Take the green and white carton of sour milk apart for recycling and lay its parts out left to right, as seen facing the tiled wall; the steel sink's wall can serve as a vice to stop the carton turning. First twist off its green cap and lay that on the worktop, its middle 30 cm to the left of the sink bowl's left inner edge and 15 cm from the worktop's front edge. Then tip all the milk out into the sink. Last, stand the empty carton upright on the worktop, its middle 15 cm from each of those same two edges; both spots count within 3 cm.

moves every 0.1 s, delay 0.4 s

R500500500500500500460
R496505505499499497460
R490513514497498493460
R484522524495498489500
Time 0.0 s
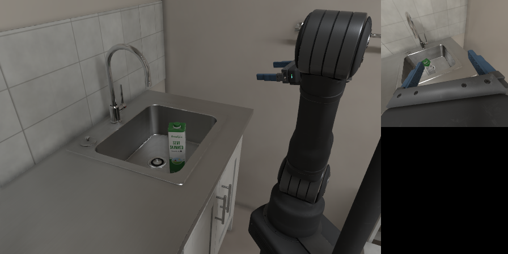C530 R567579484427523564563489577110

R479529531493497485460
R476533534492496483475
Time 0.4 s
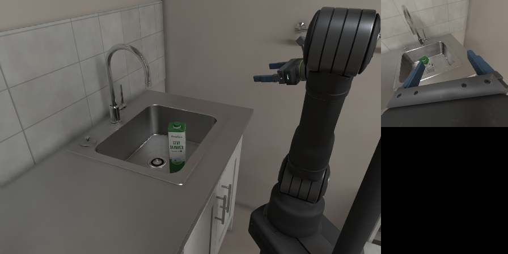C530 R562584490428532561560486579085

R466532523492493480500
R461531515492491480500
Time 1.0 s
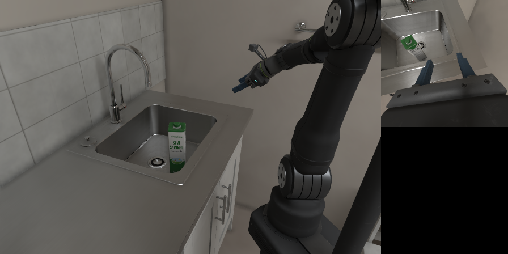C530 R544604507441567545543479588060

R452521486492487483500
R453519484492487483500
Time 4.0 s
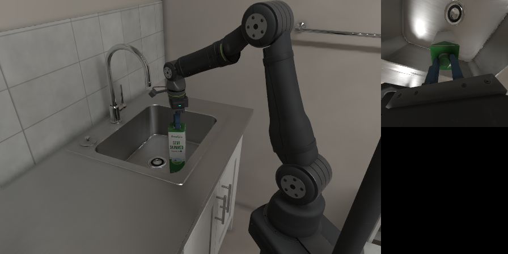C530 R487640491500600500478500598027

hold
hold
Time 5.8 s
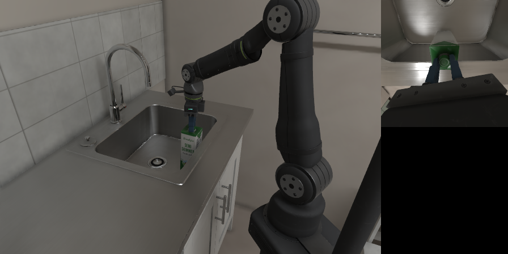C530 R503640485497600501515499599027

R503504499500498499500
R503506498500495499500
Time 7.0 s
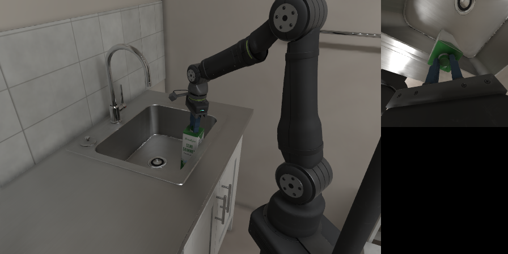C530 R504640484493600503455494589027

R498505501501443496500
R498504501501444496500
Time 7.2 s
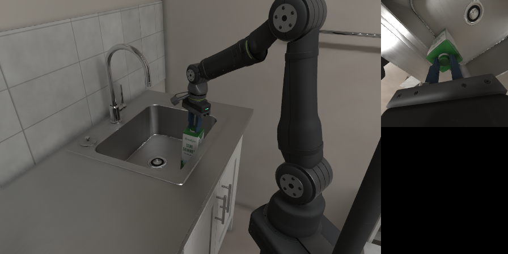C530 R504640484493600503424493565027

R498504500501445496500
R498504500501445497500
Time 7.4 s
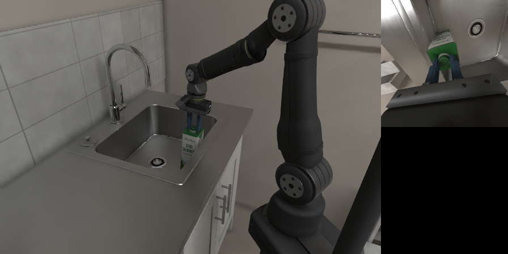C530 R504640484494600503405494529027

R498503501501443497500
R498503501501443497500
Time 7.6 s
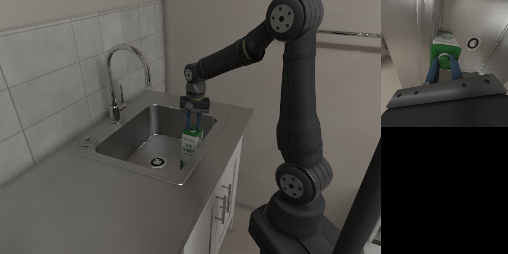C530 R503640484495600502401495487027

R498503501500445497500
R498502501500444497500
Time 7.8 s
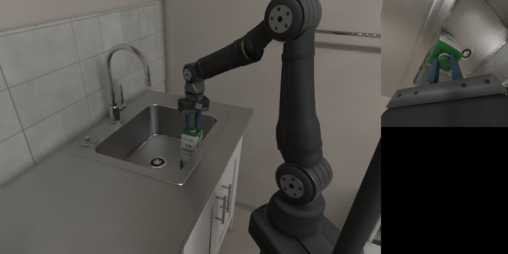C530 R502640484496600501414497449027

R498502501500445498500
R498502502500444498500
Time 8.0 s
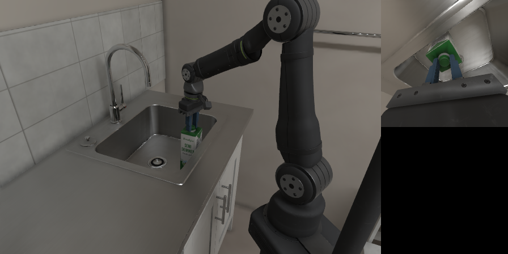C530 R502640485497600501443499418027

R499501501500444498500
R500501500500444499500
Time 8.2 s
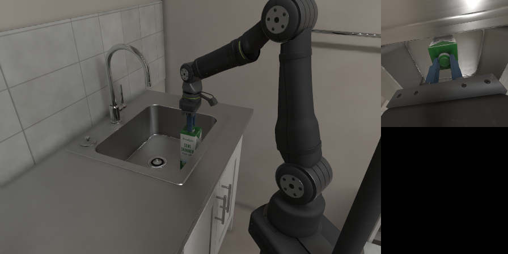C530 R501640485498600500482500402027

R500501500500445500500
R500501500500444500500
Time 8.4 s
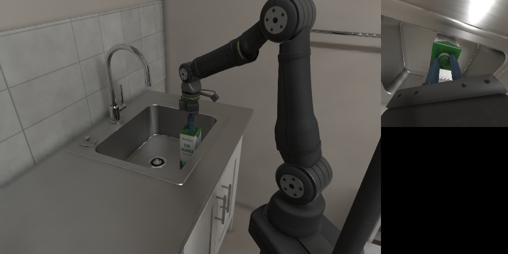C530 R501640485499600500523500403027

R500501500500444499500
R500501500500444499500
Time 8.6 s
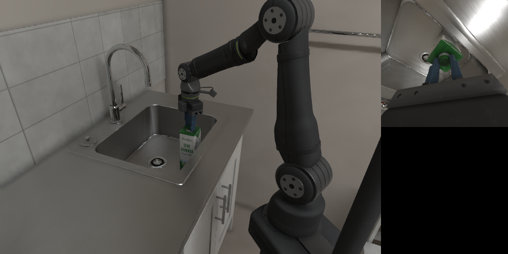C530 R500640485500600500569500427027

R501501500500444500500
R501500500499449500500
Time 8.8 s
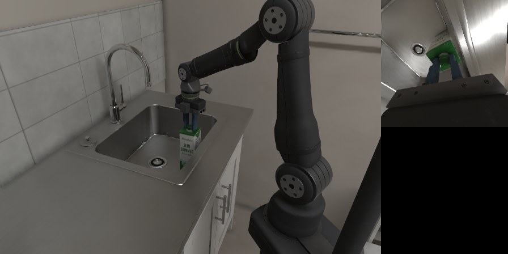C530 R500640485500600500588500453027

R500495500500469500500
R499489501500489500500
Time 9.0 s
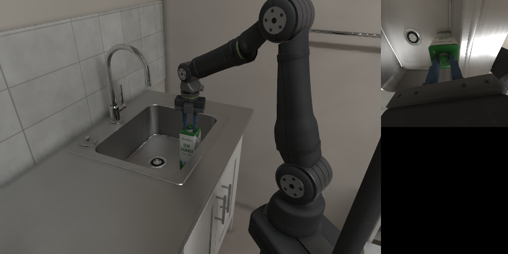C530 R500640485500600500600500505027

R500481500
R500479500
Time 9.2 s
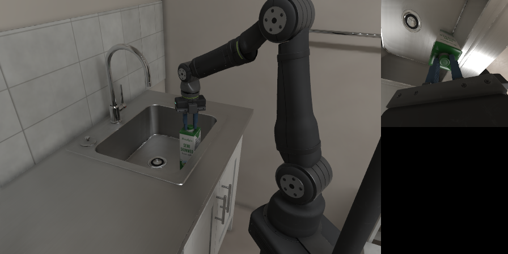C530 R501639485500600500591500542027

R500486500
hold
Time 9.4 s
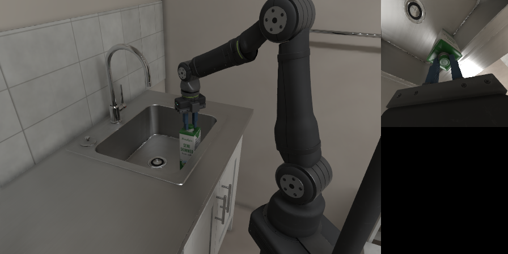C530 R500637485500600500586500551027

hold
R500500500
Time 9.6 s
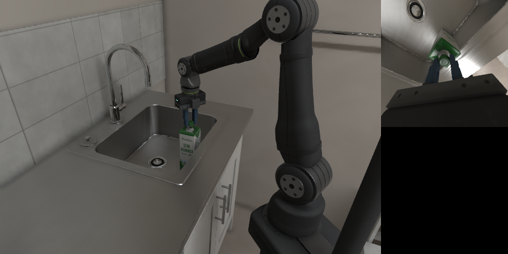C530 R501633485500600500586500551027

R499500498500502500500
R495501488500514500500
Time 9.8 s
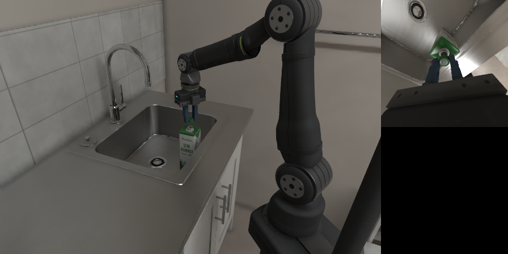C530 R500631485500600500586500551027

R490502475500527500500
R484503462500534500500
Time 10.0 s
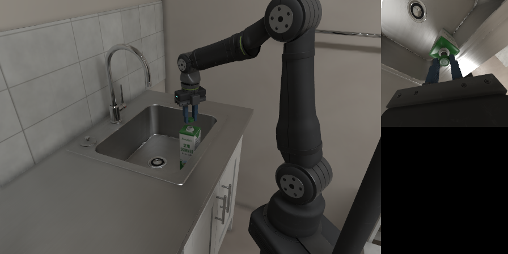C530 R500631485500600500586500551027

R480504454500538500500
R479504449500542500500
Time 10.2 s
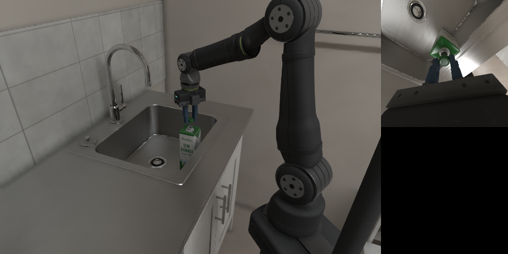C530 R500632483500600500590500543027

R479504448500545500500
R478505449500548501500
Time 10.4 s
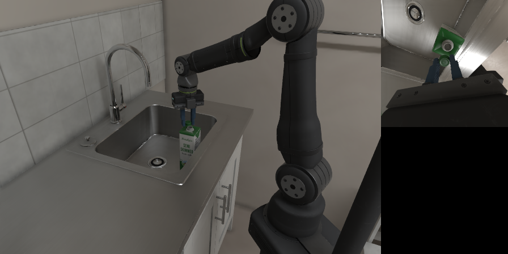C530 R497632478500600500597500525027

R478505449500550501500
R479504450499550500500
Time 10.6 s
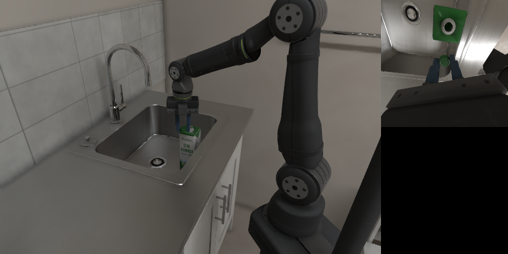C530 R493633467501600500600499495027

R479504451499551500500
R479504450499553501500
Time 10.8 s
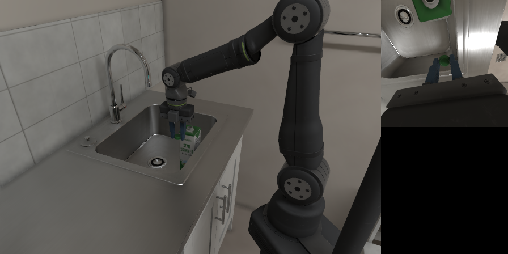C530 R489634455501600501592500460027

R479504450500553501500
R479504452499553500500
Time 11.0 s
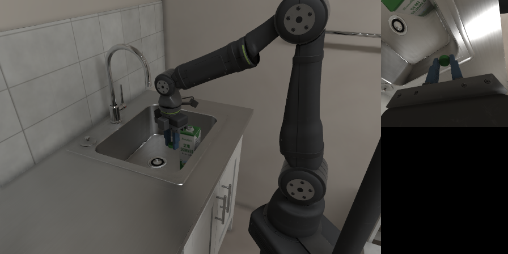C530 R484635444500600501571500429027

R478504451499554500500
R479504451500553501500
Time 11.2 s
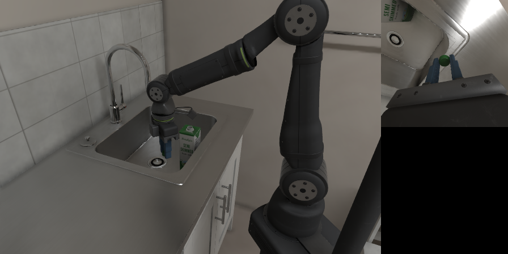C530 R480636433501600501537500407027

R478504449500553501500
R478504449499552501500
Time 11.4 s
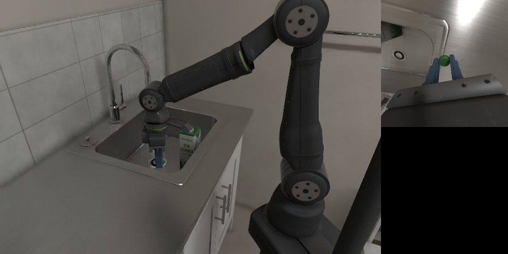C530 R476637422500600501498501400027

R478505448499553500500
R478505448499551500500
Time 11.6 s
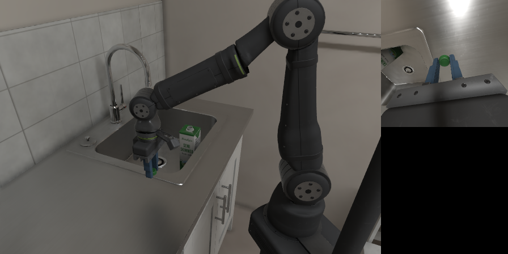C530 R471638408500600501449501414027

R477505448499548501500
R478506449500545501500
